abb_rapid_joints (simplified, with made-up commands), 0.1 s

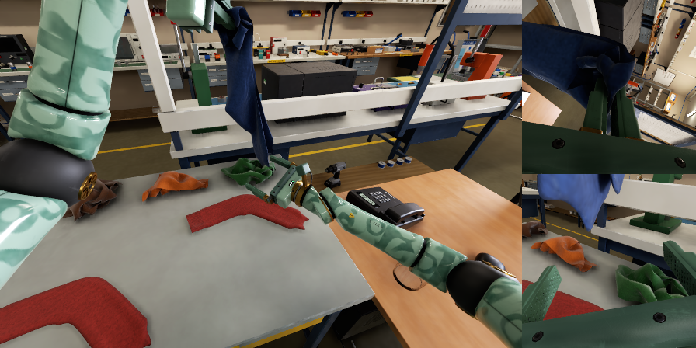R joints 54 33 -58 90 -159 1 -168, 652 -60 956, 71 70 2, 66 -68 32, 110. L joints 99 1 -30 82 72 -109 145, 642 3 1323, 79 -45 -42, 37 -21 91, 6. Torso joints 273. Base. Head -6 38. Camera 179 -9 1321, 78 -8 -61, -10 -99 0
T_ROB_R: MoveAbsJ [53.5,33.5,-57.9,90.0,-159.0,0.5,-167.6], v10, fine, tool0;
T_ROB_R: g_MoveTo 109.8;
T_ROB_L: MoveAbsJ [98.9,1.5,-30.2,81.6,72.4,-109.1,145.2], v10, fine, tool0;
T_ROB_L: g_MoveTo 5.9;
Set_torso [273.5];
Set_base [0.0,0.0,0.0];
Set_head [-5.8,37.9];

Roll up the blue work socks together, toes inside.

T_ROB_L: MoveAbsJ [98.9,1.5,-31.5,83.1,70.6,-111.9,150.2], v60, fine, tool0;
T_ROB_L: g_MoveTo 3.8;
Set_base [0.1,-0.2,0.0];
Set_head [-5.7,38.0];
